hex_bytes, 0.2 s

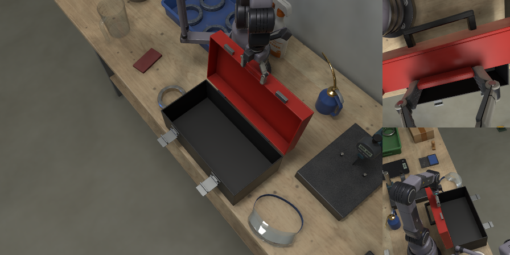R 111 823 600, -1 100 -3, 61 -1 -80, 70. Camera 1166, -8 89 46, 100 9 0

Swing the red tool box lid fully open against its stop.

8D17F48287F77837FE5BF
